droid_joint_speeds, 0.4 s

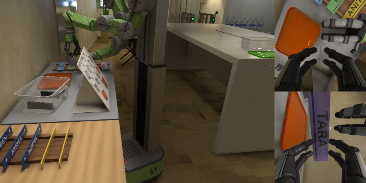R joints 75 -45 50 64 125 -108 -78, 378 -331 972, 97 25 0, 0 1 100, 42, tips 18 -27 147, 18 31 146, -18 31 147, -18 -30 147. L joints -57 23 62 14 42 -123 115, 376 -260 1030, 0 0 -100, -97 -26 0, 18, tips 19 17 147, 18 -17 147, -18 -17 147, -18 17 147. Torso joints 818. Base. Camera 658 1245 1410, -44 -80 -41, -88 47 3

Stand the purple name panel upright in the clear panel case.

[0.06, -0.02, 0.01, 0.01, 0.03, -0.08, 0.03, 0.78, 0.000, 0.000, 0.000, 0.000, 0.000, 0.000, 0.000, 0.000, 0.000, 0.000, 0.000, 0.000, -0.02, -0.06, 0.07, 0.01, 0.00, -0.02, 0.04, 0.85, 0.000, 0.000, 0.000, 0.000, 0.000, 0.000, 0.000, 0.000, 0.000, 0.000, 0.000, 0.000, 0.000, -0.064, 0.003, 0.000]
